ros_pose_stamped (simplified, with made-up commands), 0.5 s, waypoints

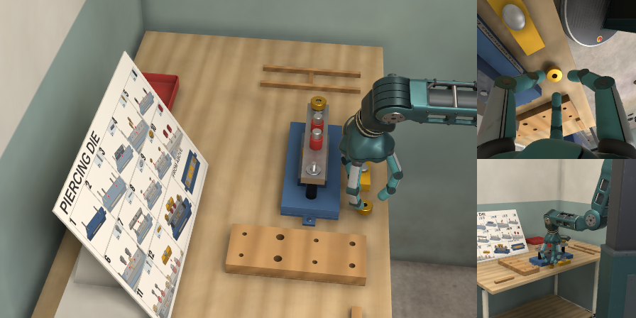R 388 198 847, -16 7 -99, -90 40 17, 44, tips 0 -30 152, 26 15 152, -26 15 152. Base. Camera -71 1180 1849, 46 -60 -66, -79 -62 0
pose: {position: {x: 0.3879, y: 0.1977, z: 0.8472}, orientation: {x: 0.542, y: -0.836, z: -0.072, w: 0.046}}
gripper: {position: 0.0436}
thumb: {thumb_x: 0.0000, thumb_y: -0.0304, thumb_z: 0.1521}
index: {index_x: 0.0258, index_y: 0.0149, index_z: 0.1524}
middle: {middle_x: -0.0260, middle_y: 0.0150, middle_z: 0.1522}
base: {forward: 0.0000, left: 0.0000, turn_left: 0.000}

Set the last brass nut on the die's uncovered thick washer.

pose: {position: {x: 0.3876, y: 0.1975, z: 0.8213}, orientation: {x: 0.542, y: -0.836, z: -0.072, w: 0.048}}
gripper: {position: 0.0292}
thumb: {thumb_x: 0.0000, thumb_y: -0.0226, thumb_z: 0.1507}
index: {index_x: 0.0172, index_y: 0.0098, index_z: 0.1501}
middle: {middle_x: -0.0173, middle_y: 0.0099, middle_z: 0.1499}
